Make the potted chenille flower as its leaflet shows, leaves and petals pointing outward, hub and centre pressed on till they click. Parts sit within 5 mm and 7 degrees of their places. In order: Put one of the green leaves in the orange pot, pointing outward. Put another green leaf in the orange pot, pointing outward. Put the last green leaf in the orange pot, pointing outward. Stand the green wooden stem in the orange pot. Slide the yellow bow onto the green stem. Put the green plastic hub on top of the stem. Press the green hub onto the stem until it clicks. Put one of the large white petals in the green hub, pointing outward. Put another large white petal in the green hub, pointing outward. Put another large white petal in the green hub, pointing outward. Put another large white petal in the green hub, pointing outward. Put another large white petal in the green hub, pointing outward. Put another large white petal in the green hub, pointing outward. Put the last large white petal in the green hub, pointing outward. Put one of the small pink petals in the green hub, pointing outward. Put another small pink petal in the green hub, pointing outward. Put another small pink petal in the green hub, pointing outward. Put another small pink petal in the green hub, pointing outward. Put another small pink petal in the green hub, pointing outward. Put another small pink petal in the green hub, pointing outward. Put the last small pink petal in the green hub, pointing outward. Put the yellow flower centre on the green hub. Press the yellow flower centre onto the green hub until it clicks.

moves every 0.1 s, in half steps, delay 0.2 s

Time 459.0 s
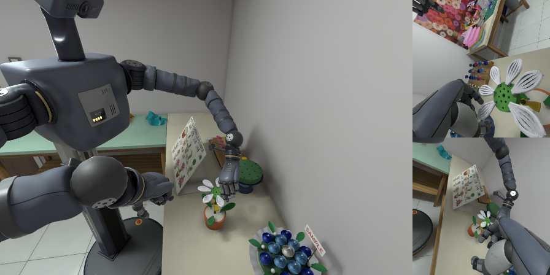C532 R472599324500600501539500592017t515524624i516569625m506543574r490540566l479539560e393554267 L531643374526594477549508587020t516477624i516428626m506457573r490459565l478461559e503571472

L500474516506498501500e503466512
L506484538514488503500m500500501
L513496563522474504500
L520502580524460504500
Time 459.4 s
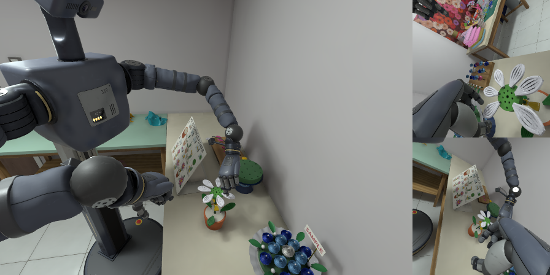C532 R471599324500600501539500592017t515524624i516569625m506543574r490540566l479539560e393554267 L531637377526595480547505588020t515478624i516429626m506457574r490460566l478461559e504566474

L519508588520450502500e492442539
L515510589514444501500
L515508587512442501500
L515508583510440499500
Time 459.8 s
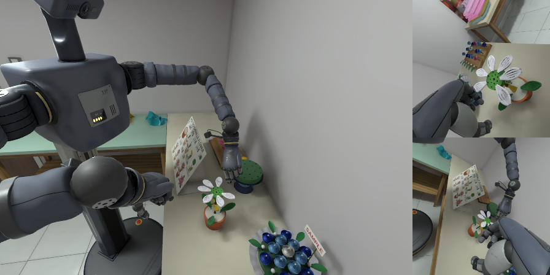C532 R472599324500600501539500592017t515524624i516569625m506543574r490540566l479539560e393554267 L535639395527596504517491598020t515478624i516429626m506457574r490460566l478461559e503555481

L514512581508438499500
L514512579506438499500
L514512579506438497500
L514514579506438497500
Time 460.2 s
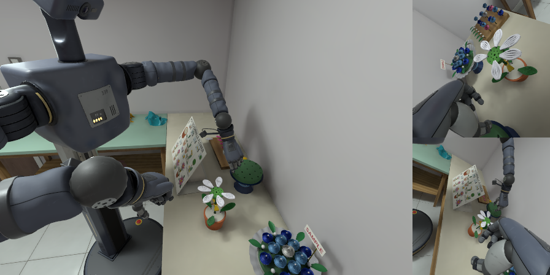C532 R472599324500600501539499592017t515524624i516569625m506543574r490540566l479539560e393554267 L538641414521595521472485595020t515478624i516429626m506457574r490460566l478461559e499551491

L514512581506438497500
L510512581504438496500
L508514582503438494500
L507514584503438494500e484506520
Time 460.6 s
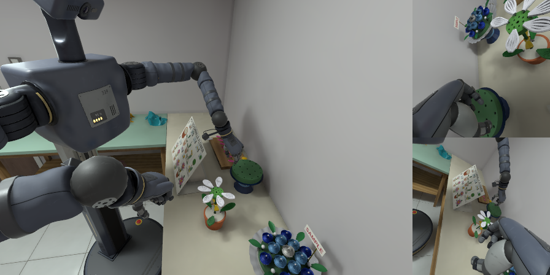C532 R472599324500600501539499592017t515524624i516569625m506543574r490540566l479539560e393554267 L541643432510594532432483571020t515478624i516429626m506457574r490460566l478461559e494555499

L505514586503440492500
L501516586505440489500
L499518587507442487500
L495518587508444481500
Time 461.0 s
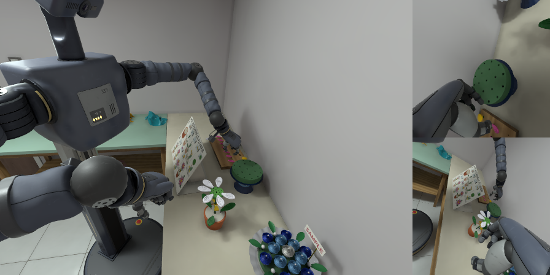C532 R471599324500600501539500592017t515524624i516569625m506543574r490540566l479539560e393553267 L541647451499593536407486533020t515478624i516429626m506457574r490460566l478461559e489557505

L491520587510446479500
L487522588512446481500e498512500
L485522590512446483500
L485524588512444485500
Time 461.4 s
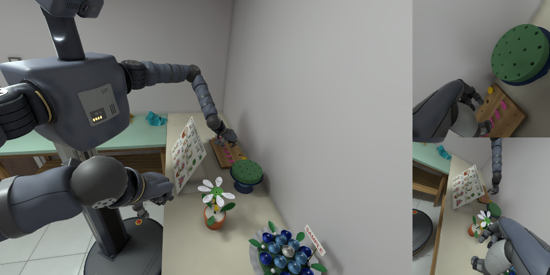C532 R471599324500600501539500592017t515524624i516569625m506543574r490540566l479539560e393554267 L540651471495591540400499491020t515478624i516429626m506457574r490460566l478461559e486560508

L483526590511444487500
L483526588509444489500
L483526590509444491500
L483528588509444493500
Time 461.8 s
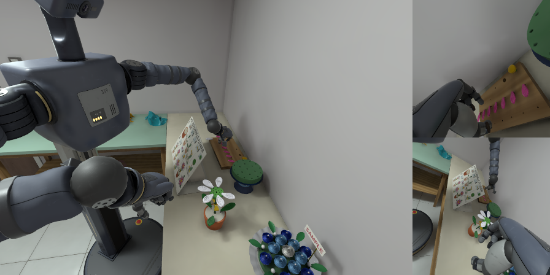C532 R472599324500600501539499592017t515524624i516569625m506543574r490540566l479539560e393554267 L536656491487589544413512451020t515478624i516429626m506457574r490460566l478461559e486563508

L483528588509444493500e505516489
L483528588507444493500e507516487
L481528590505442493500e507520487
L479528591504442496500
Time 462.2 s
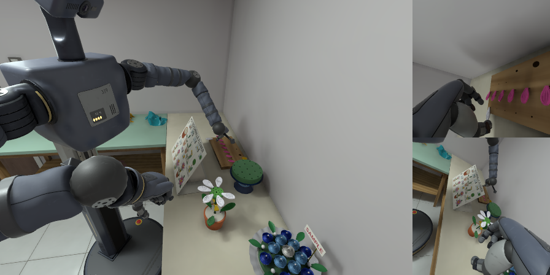C532 R472599324500600501539500592017t515524624i516569625m506543574r490540566l479539560e393554267 L532662510474587541443520421020t515478624i516429626m506457574r490460566l478461559e486567507

L479526591501444494500
L478524595499446490500
L476522595493446489500
L473516593482452482500
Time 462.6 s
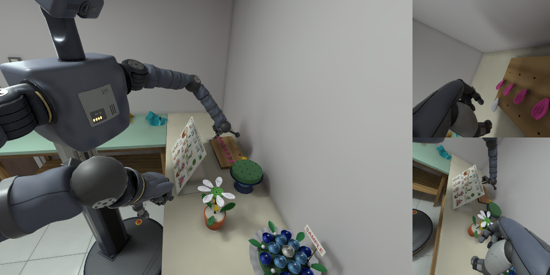C532 R472599324500600501539499592017t515524624i516569625m506543574r490540566l479539560e393554267 L527668530462588529482524404020t515478624i516429626m506457574r490460566l478461559e486572505

L471512589475460474500
L473518567477474476500
L479530534484490482500
L489526511491498491500
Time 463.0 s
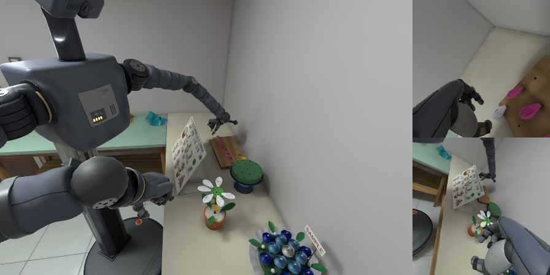C532 R472599324500600501539499592017t515524624i516569625m506543574r490540566l479539560e393554267 L521673549470595504518509402020t515478624i516429626m506457574r490460566l478461559e482575509

hold
hold
hold
L494520501500504500500t500501500i499499500
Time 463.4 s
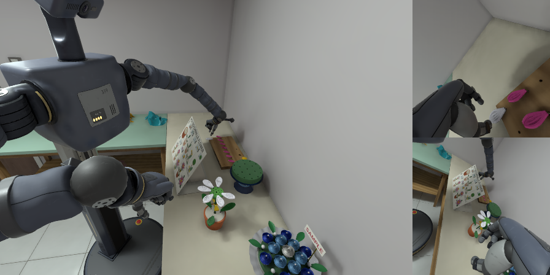C532 R471599324500600501539500592017t515524624i516569625m506543574r490540566l479539560e393554267 L519677551476597497521502402020t515478624i516429626m506457574r490460566l478461559e479576511

L488542499500506498500
L486550497
L488546499500502500500
L492538499
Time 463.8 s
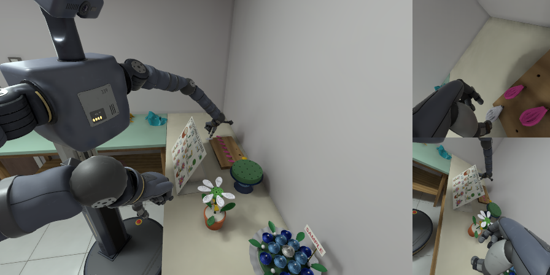C532 R471599324500600501539500592017t515524624i516569625m506543574r490540566l479539560e393554267 L518683551476597498518502402021t515479624i515428626m506457574r490460566l478461559e479579510

L494526499
L496514498
hold
hold
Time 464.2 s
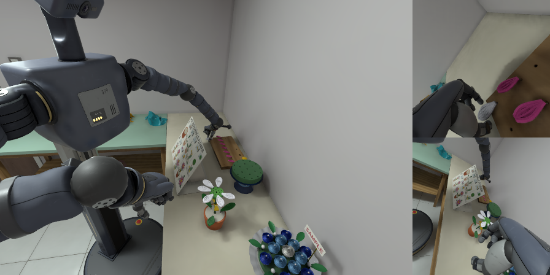C532 R472599324500600501539500592017t515524624i516569625m506543574r490540566l479539560e393554267 L516690550476597498518502402021t515479624i515428626m506457574r490460566l478461559e479586506

hold
Lt500494500i500507500
hold
Li500507500
Li500505500
Lt501497499i501505498m500500499r500500499
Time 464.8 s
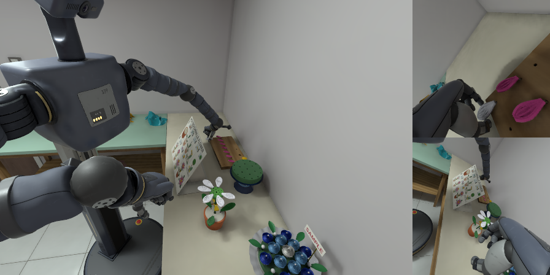C532 R472599324500600501539500592017t515524624i516569625m506543574r490540566l479539560e393554267 L516690550476597498518502402015t515475625i515432626m506457574r490460566l478461559e479587505

Lm500500498r500499498l501500499
Lt501495499i501505499m500500497l501500498
Lr500500498
Lt500495500m500500498l500500498
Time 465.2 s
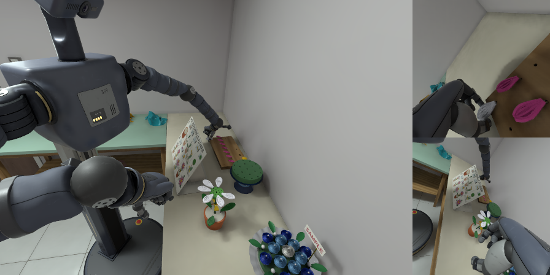C532 R472599324500600501539500592017t515524624i516569625m506543574r490540566l479539560e393554267 L516690550476597498518502402014t515475624i515435625m506457574r490460565l478461559e479586505

hold
hold
L500490500
L500482500
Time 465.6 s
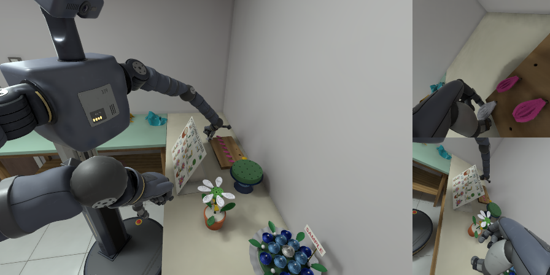C532 R472599324500600501539500592017t515524624i516569625m506543574r490540566l479539560e393554267 L516690550476597498518502402013t515474625i515436626m507457571r490460563l479461557e479586505

L500478500
L500478498e503474512
L505474487500498504500
L513470469499498506500
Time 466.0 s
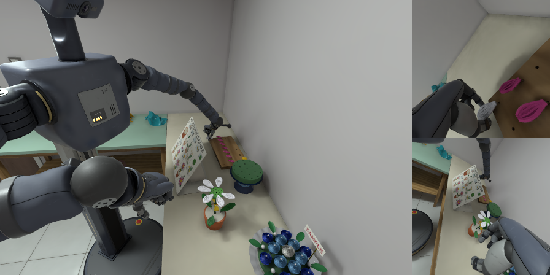C532 R472599324500600501539500592017t515524624i516569625m506543574r490540566l479539560e393554267 L516687550476597498518502402012t515474625i515436626m507457571r490460563l479461557e479583508

L521460446499502508500
L522452425499508510500
L523450411501518510500
L520450405501526508500
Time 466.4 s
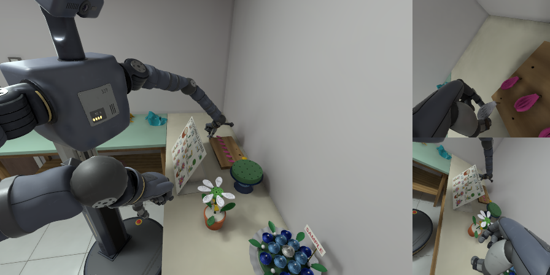C532 R472599324500600500539500592017t515524624i516569625m506543574r490540566l479539560e393554267 L518680544472596497518503402012t515474625i515436626m507457571r490460563l479461557e480577509

L520454401501532506500
L518458400500538504500
L516464398502542504500
L514464398502544502500e515484490
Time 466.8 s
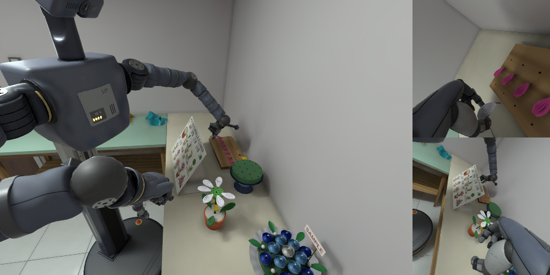C532 R471599324500600501539500592017t515524624i516569625m506543574r490540566l479539560e393554267 L523669524467594504500504400012t515473625i515436626m507457571r490460563l479461557e481570511

L514466398500544502500
L514466398500546502500
L512466398502548502500
L512466400502548502500
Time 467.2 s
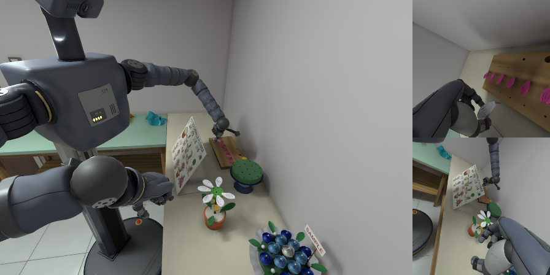C532 R472599324500600500539500592017t515524624i516569625m506543574r490540566l479539560e393554267 L526662505468594515471505404012t515473625i515436626m507457571r490460563l479461557e484566509

L512466400500550504500e524490475
L512466402500552504500
L510464404503552506500
L508464407505552508500
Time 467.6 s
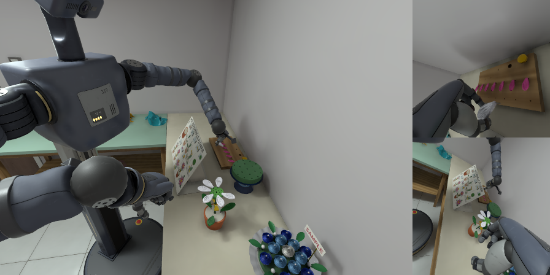C532 R472599324500600500539500592017t515524624i516569625m506543574r490540566l479539560e393554267 L529654480475593528435506424012t515473625i515436626m507457571r490460563l479461557e488565505

L509464409505554510500
L507466413507556509500e526484463
L503466413509558509500
L499468412507558507500
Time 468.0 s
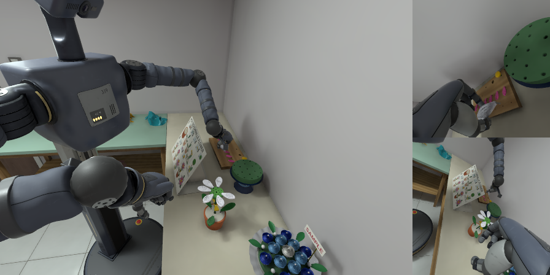C532 R472599324500600500539500592017t515524624i516569625m506543574r490540566l479539560e393554267 L532646460484591539410503456012t515473625i516436626m507457571r490460563l479461557e494564498

L493470410505556506500
L490470406502554504500
L486474405498554502500e518482464
L484476403496554500500
